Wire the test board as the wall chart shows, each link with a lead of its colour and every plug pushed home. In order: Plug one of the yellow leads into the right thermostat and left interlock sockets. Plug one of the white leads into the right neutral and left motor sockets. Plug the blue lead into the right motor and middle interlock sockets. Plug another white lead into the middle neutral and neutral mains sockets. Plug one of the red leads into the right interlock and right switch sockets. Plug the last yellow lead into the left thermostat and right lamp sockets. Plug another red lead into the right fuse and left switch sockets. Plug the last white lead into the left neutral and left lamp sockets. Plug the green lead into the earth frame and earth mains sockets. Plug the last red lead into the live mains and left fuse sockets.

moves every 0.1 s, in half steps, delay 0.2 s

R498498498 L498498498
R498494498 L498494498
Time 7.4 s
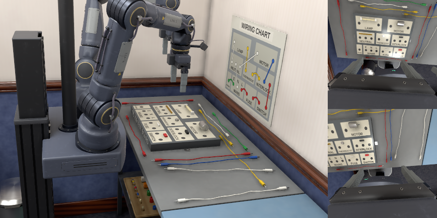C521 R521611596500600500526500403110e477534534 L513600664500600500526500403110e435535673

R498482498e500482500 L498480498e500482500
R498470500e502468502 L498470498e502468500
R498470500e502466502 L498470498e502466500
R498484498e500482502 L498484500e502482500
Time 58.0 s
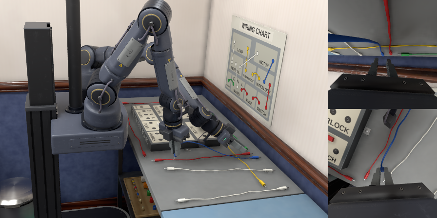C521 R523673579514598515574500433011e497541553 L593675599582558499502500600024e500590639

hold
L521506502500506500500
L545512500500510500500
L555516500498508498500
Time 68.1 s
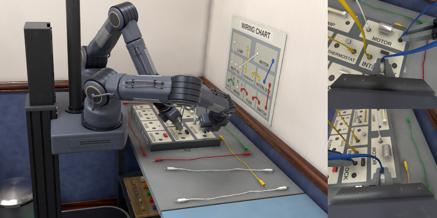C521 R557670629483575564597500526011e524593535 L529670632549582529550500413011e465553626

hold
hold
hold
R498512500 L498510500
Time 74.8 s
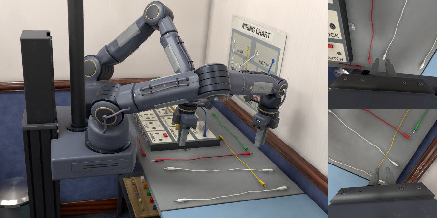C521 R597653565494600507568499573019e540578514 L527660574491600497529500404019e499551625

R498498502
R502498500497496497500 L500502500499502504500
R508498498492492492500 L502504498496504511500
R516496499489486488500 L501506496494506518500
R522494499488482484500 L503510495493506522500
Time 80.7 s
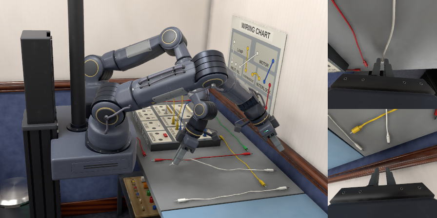C521 R618656566565576495508500600019e537570518 L523676569467594499505500400011e512569621

R474518512500496490500 L511488502502500463500
R472522514499494488500 L511490502502500465500
R469528515499492486500 L511490502502500465500
R463534516499492484500 L511492502500500465500
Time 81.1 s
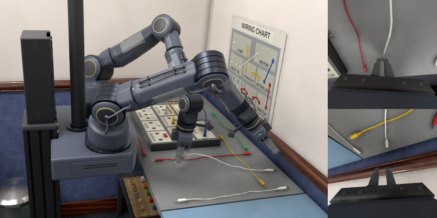C521 R613660569571571497505500600019e538572518 L525675569494600500505500400011e503557615

R457542518500490482500e518548490 L507492503502500471500
R455548518502488479500 L504494501502500479500
R470542513501492485500 L500496500499500488500
R487534507501496494500 L498498502
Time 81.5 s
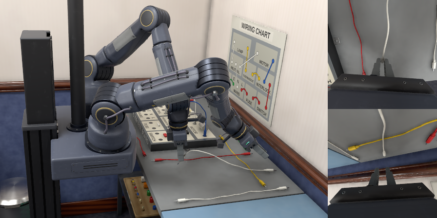C521 R605669572579561502498500600019e542581516 L528673569517598501505500400011e493551606

R497518503
hold
R498498500
hold
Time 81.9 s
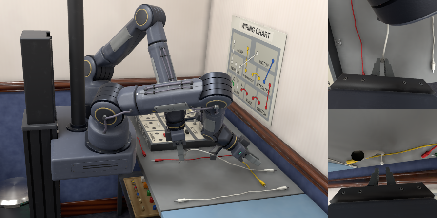C521 R602675573582557505495499600019e544586517 L528673569521598501505500400011e491550605

R502500502
R521504504498500500500
R542510503498502500500
R550512503
R548512504e508524510
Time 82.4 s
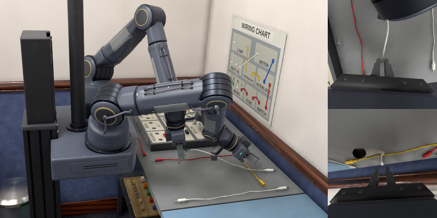C521 R606676574582557504495500600019e544587519 L528673569521598501505500400011e492550605

R531516503e508526507
R515522503e508528507
R504520501
R498516500
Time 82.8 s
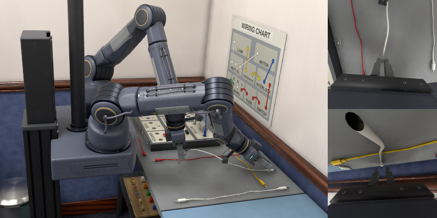C521 R615680574582558503496500600019e546592520 L528673569521598501505500400011e492550605

R498510500
R498506500
hold
hold
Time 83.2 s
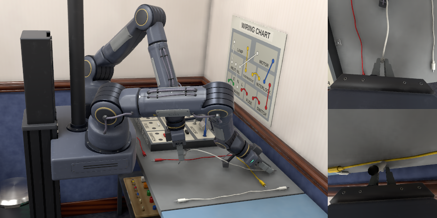C521 R615683574582557504496500600019e546594521 L528673569521598501505500400011e492550605

R498504500498502500481
hold
R498504500500500502500
hold
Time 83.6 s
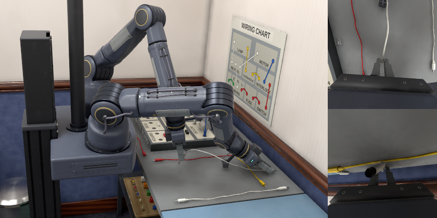C521 R615683574582557503496501600018e547594521 L528673569521598501505500400011e492550605

hold
hold
R498496498 L497494505500502500500
R498480498 L497486515500506500500
R491460506498504502500 L493472534500512500500
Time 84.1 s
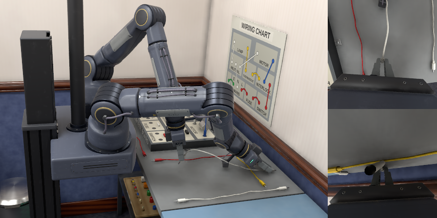C521 R615683574582557504496500600011e546594521 L528673569521598501505500400011e492550605

R479446517499506504500 L488456556500518500500e491464570
R466438530500512508500 L485444573500524498500e482456594
R449436540499520515500 L485440579502526498500
R437436549500526520500e489450543 L485438581502526500500
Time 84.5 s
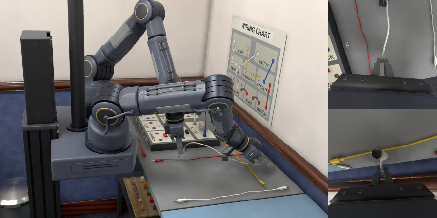C521 R612675576580560500500500600011e545585524 L527666578521598498494500400011e489543619

R430438554502526520500e489460543 L484442577500526500500
R427442557503528522500e490466547 L485448573500524498500
R425442560505528523500e490472549 L484450569500522498500
R425442560507528523500e490476545 L484450565500522498500
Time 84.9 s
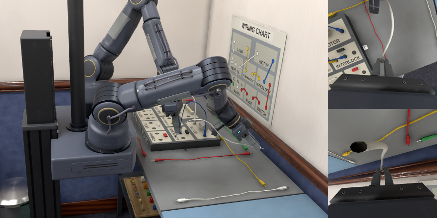C521 R599661587570570487518500598011e542574533 L524653595521598494474500404011e479535642

R425440558507528523500e490480545 L482452567499522496500
R423440558510528525500e489484543 L482452567499522496500
R427442557511528524500e488486539 L481454564499520496500
R425440558511528524500e488488539 L481454564499522496500
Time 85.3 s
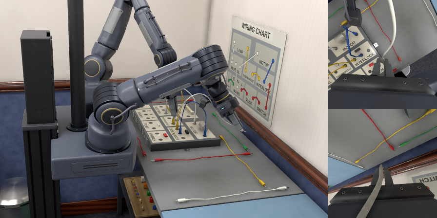C521 R582648600553582478538500592011e539569543 L520642610523597489458500409011e464532659

R424442556513528522500e490490539 L480456566497522497500
R426446555515528521500 L482460565497520495500
R427450557515526521500 L482466565497520495500
R427452557517526521500 L482472565497522495500
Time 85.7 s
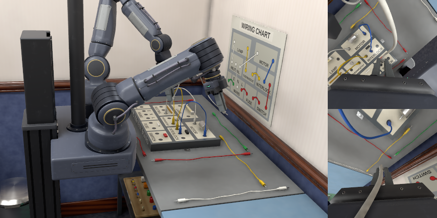C521 R566635613532592478557500582011e537566551 L516632625524596484444500417011e444530665

R425456560519526520500 L482476567497522495500
R423464560518526518500e492500528 L483482569496520493500
R423472560520526518500e494502528 L483490571494520493500
R424478562522526516500e493502524 L485498571495520495500
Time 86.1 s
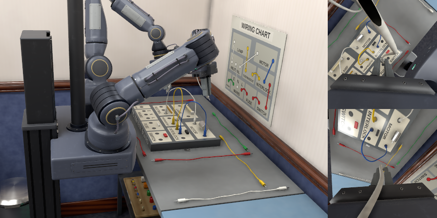C521 R550625626514598486572500569011e534565558 L513626640525594477432500427011e431529663

R424484564522526516500e495504524 L487504570495520495500
R424492564522526516500 L489510570494520493500
R426500563523526513500 L491518572494520493500
R422508566525526513500 L491524572492520493500
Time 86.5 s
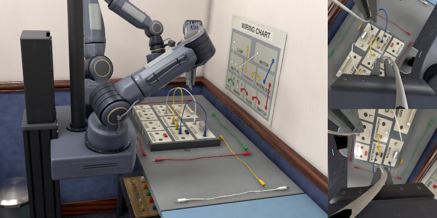C521 R533621641500600500585500553011e533565563 L510626656525591469422500437011e431529663

R426516563525526511500 L495528569490518494500
R427524561526524509500e500512516 L499532568490518494500
R429534561526524509500 L501538567490520494500
R431542560528526508500 L502544563488520492500
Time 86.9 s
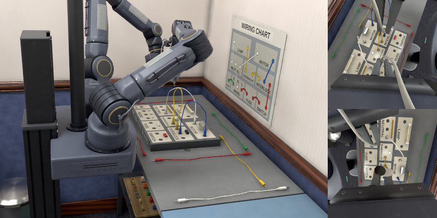C521 R516624656493598519594500535011e531566567 L509632673524588458414500449011e440533671

R433552560528526506500 L504548563488518492500
R437564557528524504500 L505552560489518494500
R444572553528522504500e485514544 L508558556489518494500
R451582546523518503500e482518549 L508562547489516494500
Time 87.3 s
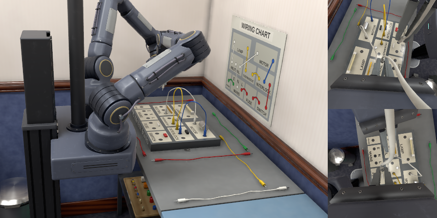C521 R502635669494592540599500516011e529567574 L510642687522582447408500462011e452543685

R459590536518516500500e473518555 L506564538491512496500
R470592523514512499500 L504562526493508497500
R482586512510506500500 L503556514496504499500
R493570504 L503548505500502500500
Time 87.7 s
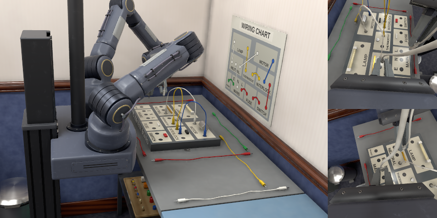C521 R491653679498584554600500503011e524571585 L511657698518576438404500472011e460557698

R498550498 L500540500
R500532498 L498528498
L498510498500500500500
L500500498
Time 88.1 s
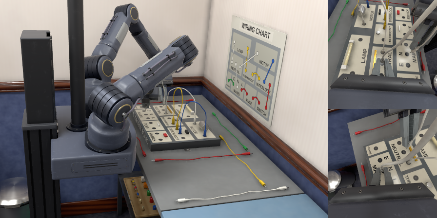C521 R490668681499582557600500501011e522576590 L512667699517576437403500474011e463564702

hold
hold
hold
hold
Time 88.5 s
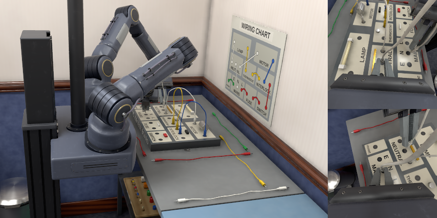C521 R490668681499582557600500501011e522576591 L512668699517576437403500474011e463564702

R501500494 L499498496
hold
L501496496
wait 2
R500502500502502500500 L496506499
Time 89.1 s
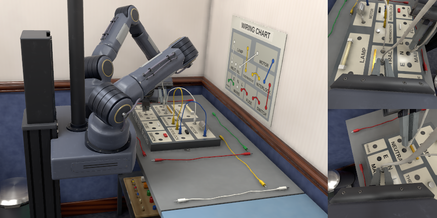C521 R490669680499582557600500501011e522576590 L512668699517576437403500474011e463564702

R500506500504502499500 L496514499
R500510498 L498514498
R500510498 L499510496
R500508498 L497508497
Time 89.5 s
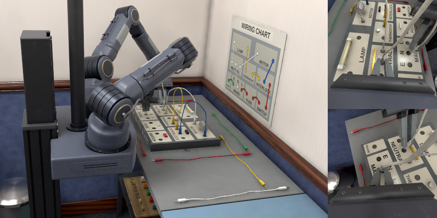C521 R490670680500582558600500500011e522577591 L512670699517576437403500474011e464565703

R500508498 L498508498
hold
hold
hold
